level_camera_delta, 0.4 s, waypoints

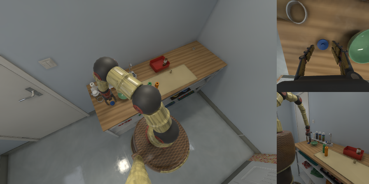R -281 1008 424, 0 100 0, 79 -1 61, 68. Base. Camera 1055, 0 88 47, 100 0 0

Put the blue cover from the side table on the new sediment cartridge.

R501524500 B500500500
